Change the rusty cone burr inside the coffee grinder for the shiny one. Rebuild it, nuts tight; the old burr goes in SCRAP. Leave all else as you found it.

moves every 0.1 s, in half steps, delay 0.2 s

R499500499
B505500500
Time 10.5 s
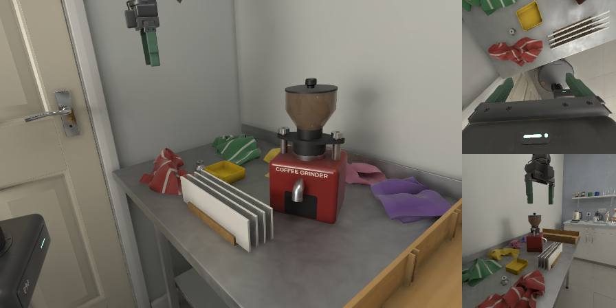C520 R449509436500600500536500407110e387430370

B518500500
B534500500
R508502500 B542500500
B540500500
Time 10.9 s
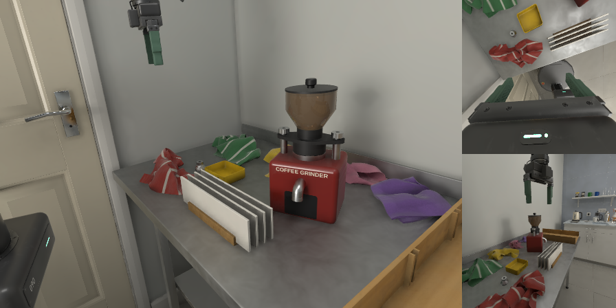C520 R453508437500600500536500407110e390430372

B529500500
B513500500
hold
hold
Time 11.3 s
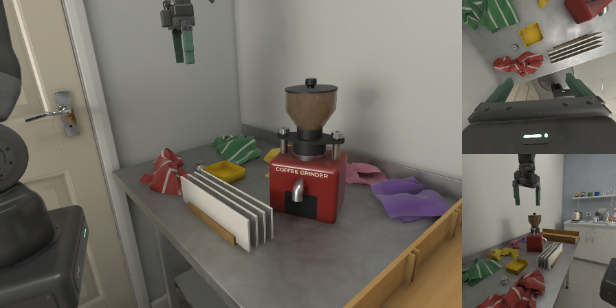C520 R469509444499600500536500407110e405430378

hold
hold
hold
hold
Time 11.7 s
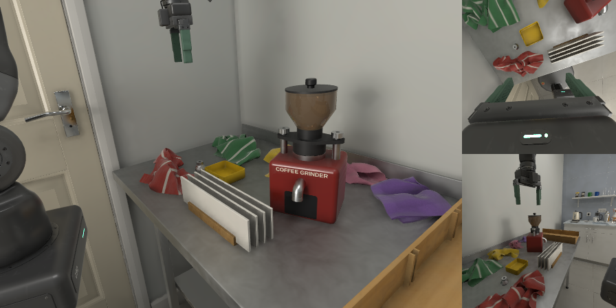C520 R468509443500600500536500407110e406430378

hold
R523500487500500500460
R549500474500500500460
R575500460500500500460
R591498454
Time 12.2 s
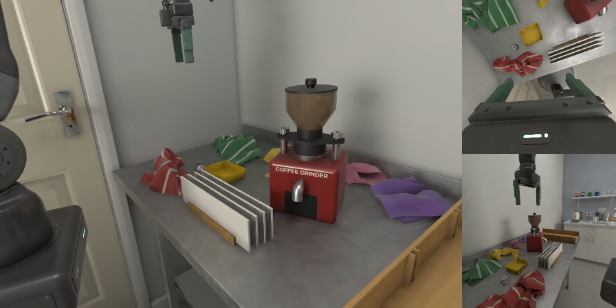C520 R470509442500600500536500407110e406430378

R598500450
R597500448501500499460
R597500448500500497470
R597500448
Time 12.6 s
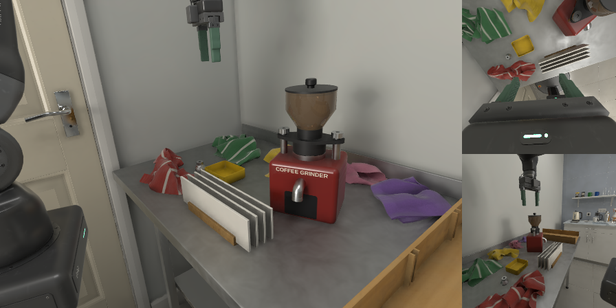C520 R489509433499600500536500407072e415432380

R597500451
R595500450
R595500450
R595500450500500500500
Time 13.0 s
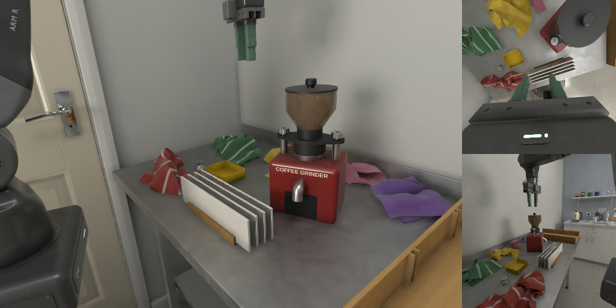C520 R511509422500600500536500407042e428436382

R592500452
R585502456
R558510468
R532518481
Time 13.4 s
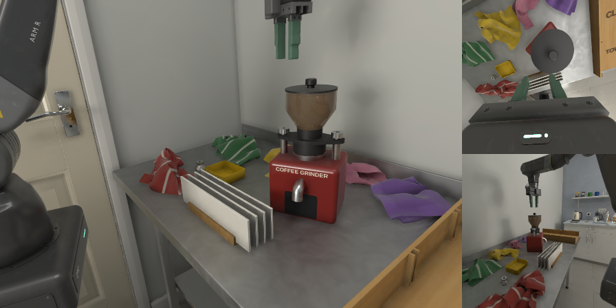C520 R532509411499600500536500407042e444444383

R512512492
hold
hold
hold
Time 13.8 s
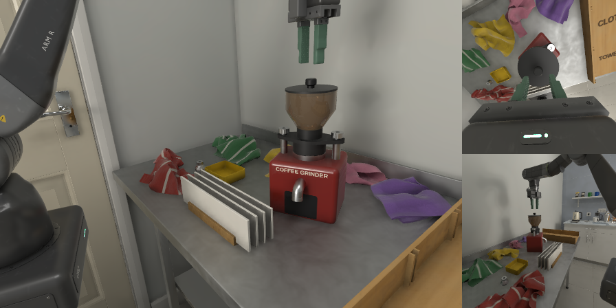C520 R541512407500600500536500407042e451449383

hold
hold
hold
R494498500
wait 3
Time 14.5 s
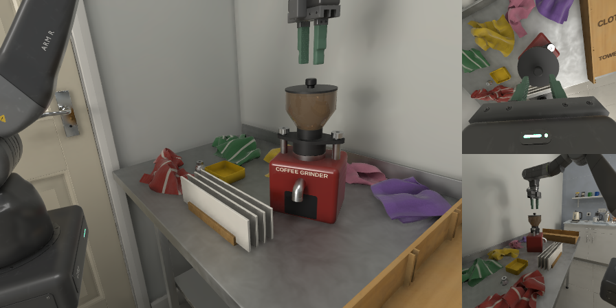C520 R541513407500600500536500407042e451449383

R500512500
R503524503
R503534503
R500540500
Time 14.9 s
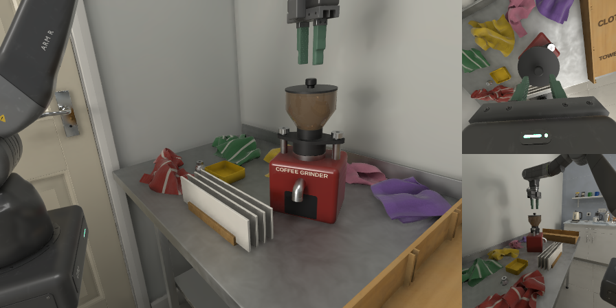C520 R541513407500600500536500407042e451449383

R499536499
R496528498
R497514500
hold
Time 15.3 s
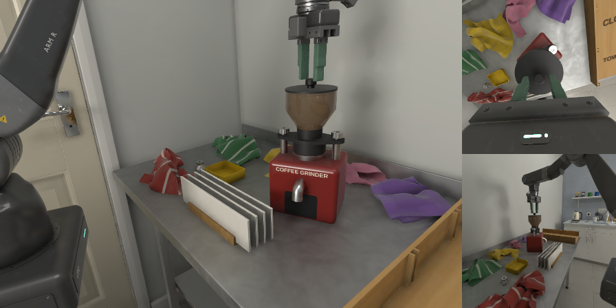C520 R542522407500600500536500407042e453450384

R499498499
R499498499500502500476
hold
hold
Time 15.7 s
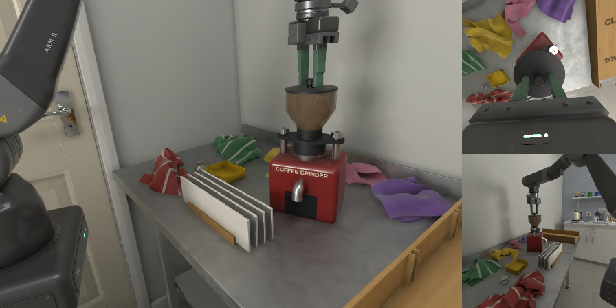C520 R541524407500600500536500407042e453450384

hold
hold
hold
hold
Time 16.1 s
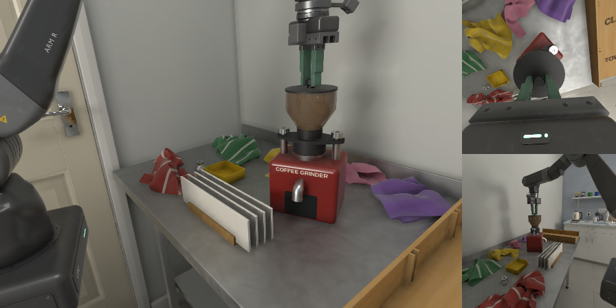C520 R542524407500600500535500406023e453450384

hold
R497480497
R497462494
R497458479
R499466457
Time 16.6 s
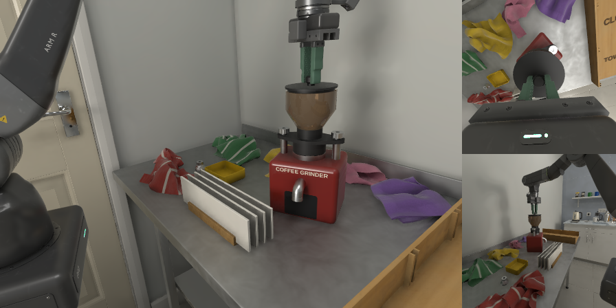C520 R542521407500600500535500406023e453450384

R500484429
R501500407
R500508397
R500510397
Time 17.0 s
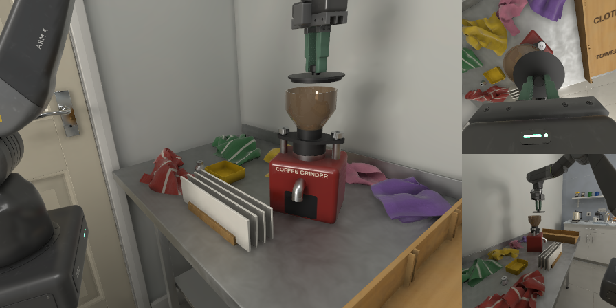C520 R542516396500600500535500406023e451448380

R499520400
R499530402
R500546412
R500562424
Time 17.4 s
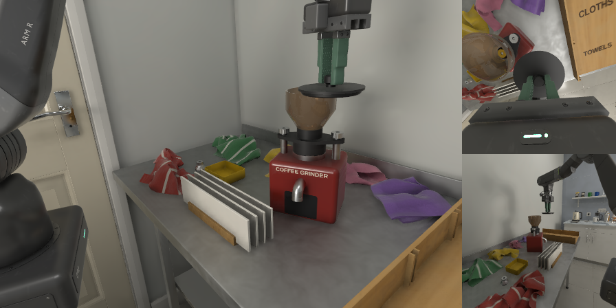C520 R542520373500600501536501407023e451445370

R498578442
R499588457
R498596474
R498600489
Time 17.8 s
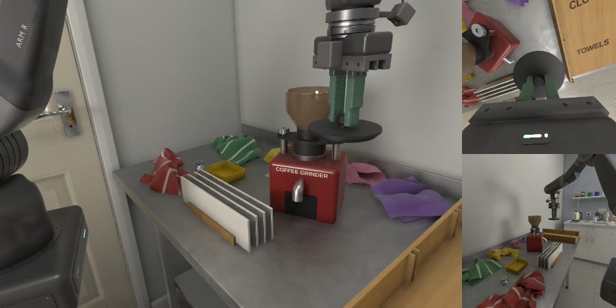C520 R542535358500600500535501407023e454447364

R497600497
R497600500
R497600500
R497600500
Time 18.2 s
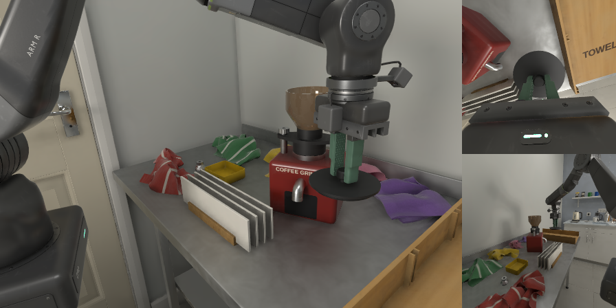C520 R542558355500600500535500407023e461452363

R497600500
R497598500
R499588501
R499572501
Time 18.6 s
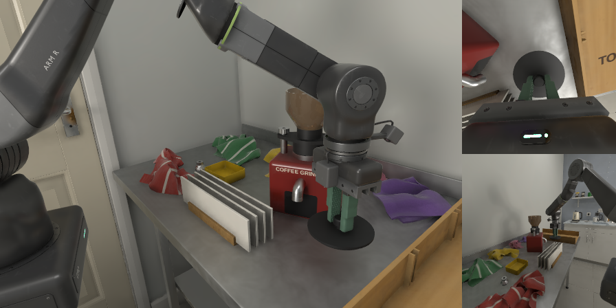C520 R542581355499600500535500406023e470461364

R497548500
R497526500
hold
R499500501
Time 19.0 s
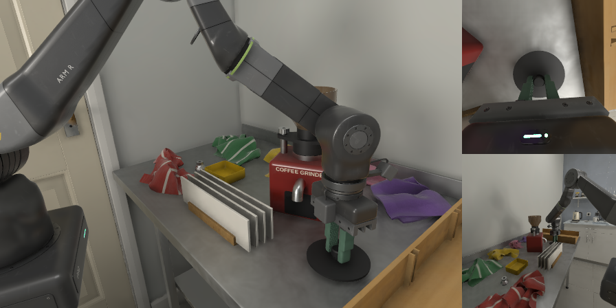C520 R542595355500600500535500406023e478470365

hold
hold
R497498500500498500519
hold
hold
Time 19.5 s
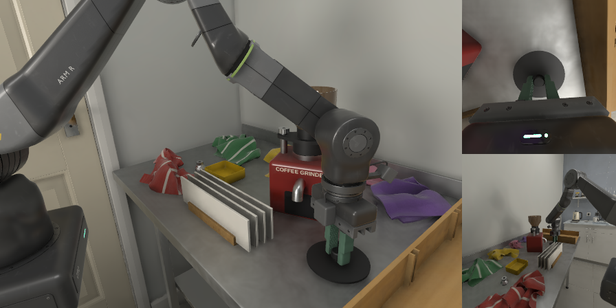C520 R542596355500600500536500407023e478471365

hold
hold
hold
hold
hold
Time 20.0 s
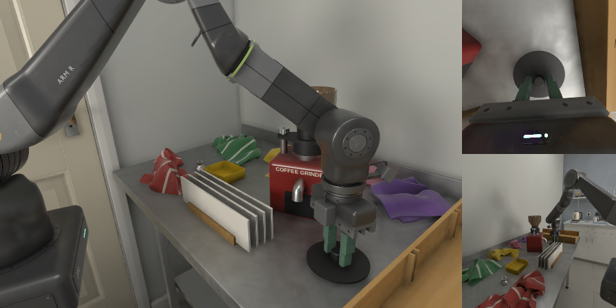C520 R542596355500600500536500407041e478471365

R499494501
R499474501
R499446501
R497418500
R497400500
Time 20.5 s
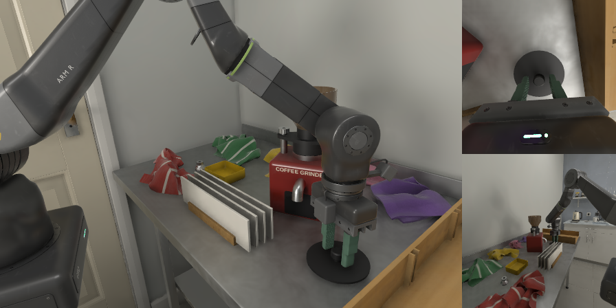C520 R542594355500600500536500407042e477469365

R497392500
R499392501
R499392501
R499392501
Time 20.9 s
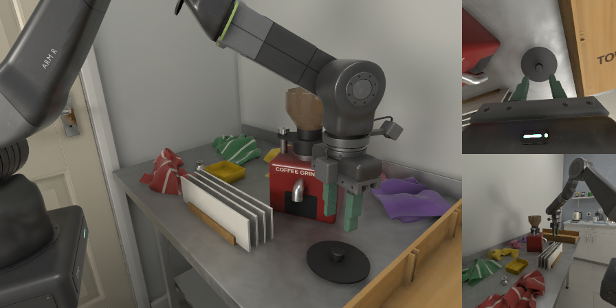C520 R542573355500600500536500407042e468459364

R497392506
R495394513
R496398528
R495406545500500500484
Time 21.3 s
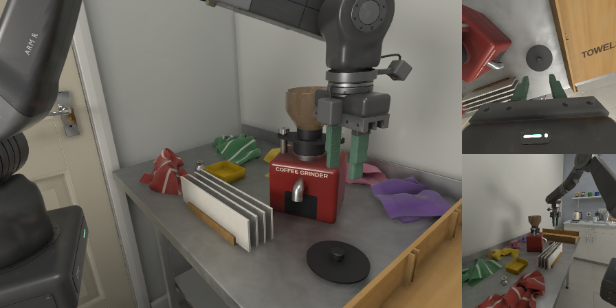C520 R542550355500600500536500407042e459450363

R492420565
R490434580
R489452594
R489470600
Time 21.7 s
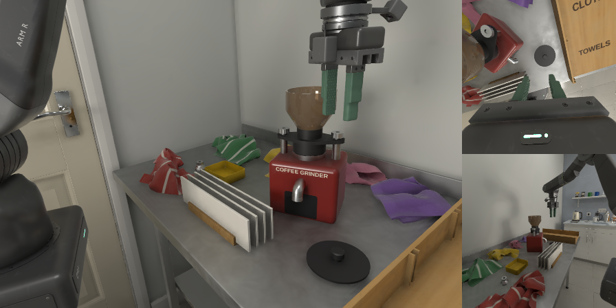C520 R541529365500600500536500407029e452446366

R489484606
R489490606
R489494606
R489492606
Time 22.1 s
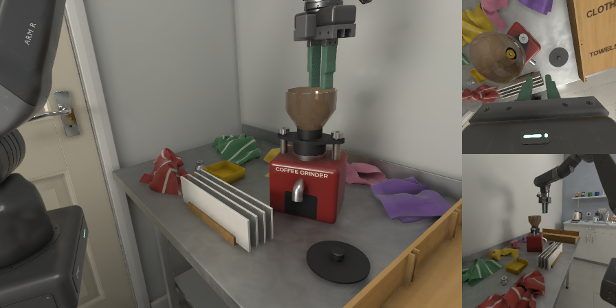C520 R540522387500600500536500407026e449445375

R488494601
R490496592
R492506565
R494518535
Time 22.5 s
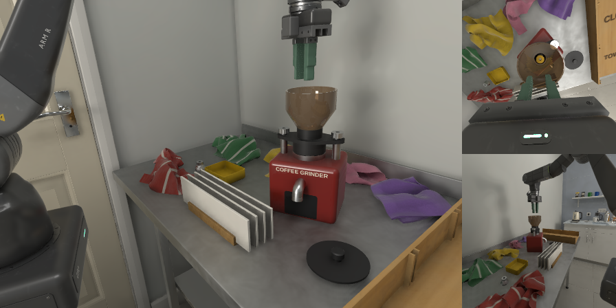C520 R537520410500600500536500407026e449448385

R497514511
hold
R499498499
hold
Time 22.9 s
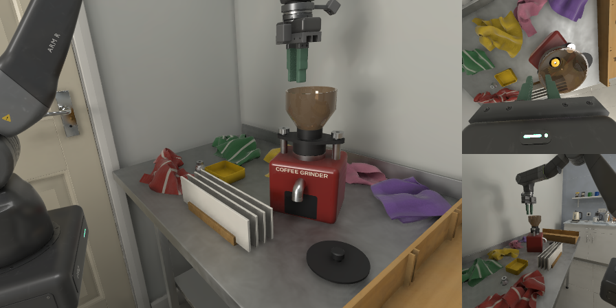C520 R537523420500600500536500407026e450450389

hold
hold
R499518499
R499540499
R499548499
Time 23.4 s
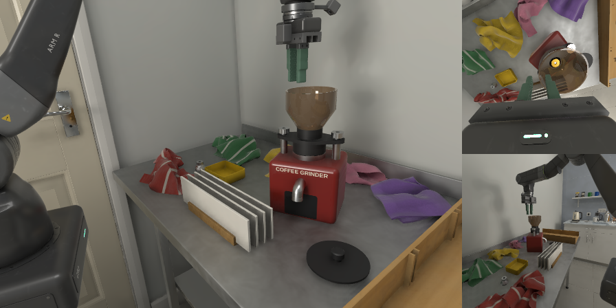C520 R537523420500600500536500407026e450450389

R499542499
R499524499
hold
hold
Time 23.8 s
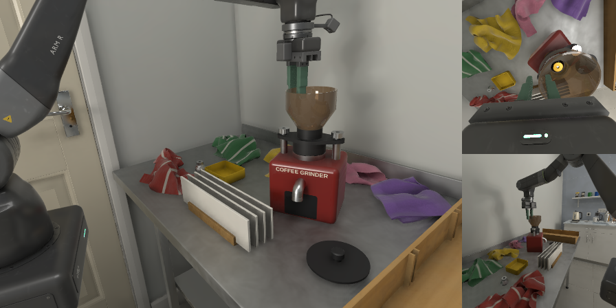C520 R537533420500600500536500407026e452452390

R499498499500502500494
hold
hold
hold
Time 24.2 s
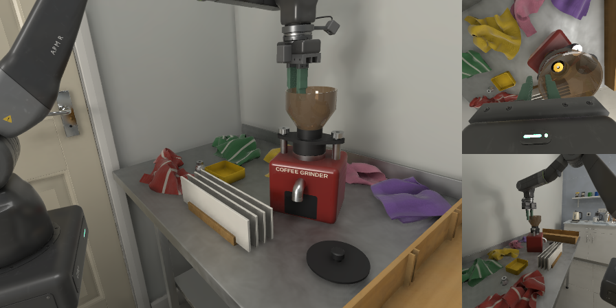C520 R537534420500600500535500406026e452452390

R497498500501498499494
R497498500501498499494
R499498499500500500494
R499498499500502500495
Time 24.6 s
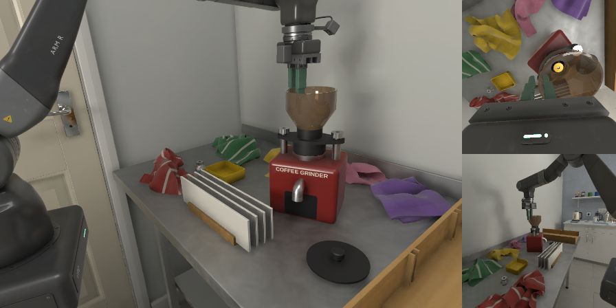C520 R537534420500600500536500407014e452452390

R499498499500500500497
R499498499500500500497
hold
R497498500500500500497
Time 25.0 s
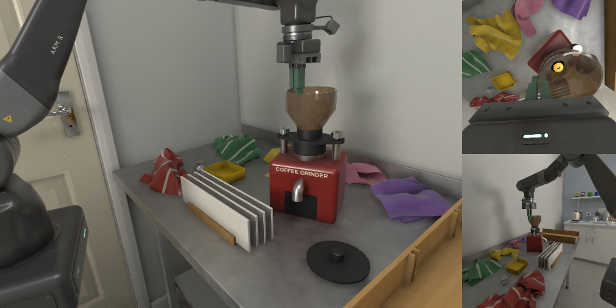C520 R537533420500600500536500407001e452452390

hold
hold
R499498499500500500504
R499498499500500500490
hold
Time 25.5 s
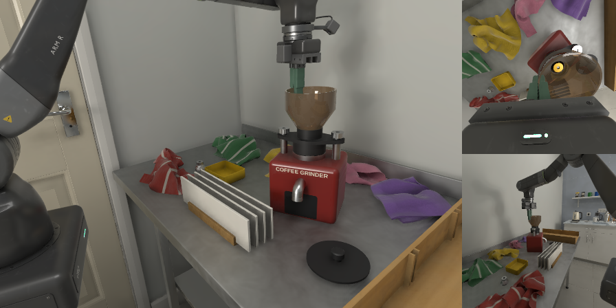C520 R537533420500600500536500407001e452452390

R499498499500500500504
R499498499500500500490
hold
hold
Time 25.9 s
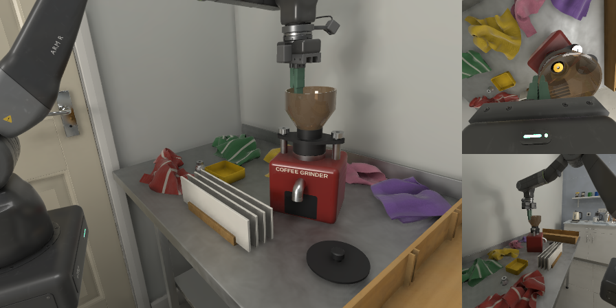C520 R537533420500600500536500407001e452452390

R497498500500500500504
hold
hold
R497498497500500500490
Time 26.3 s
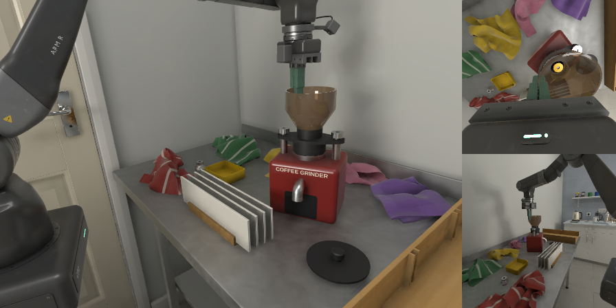C520 R537533420500600500536500407001e452452390

R497498497500500500504
hold
hold
R497480500500500500490
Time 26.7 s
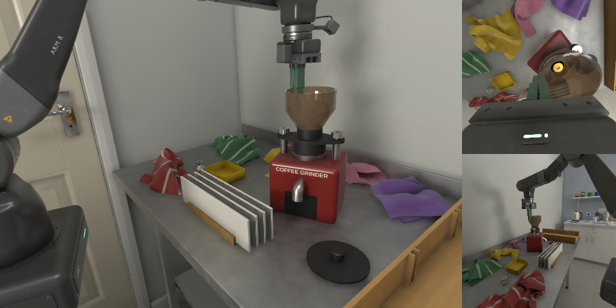C520 R537533420500600500536500407001e452452390

R499460499
R500450492500498500504
R505454482500492500500
R516474458500480500500
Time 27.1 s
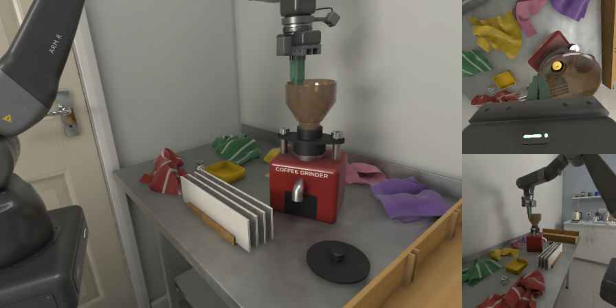C520 R537528420500600500536500407001e451451390

R525498433500468500500
R532512413500460500500
R535516405500456500500
R536522404499454499500
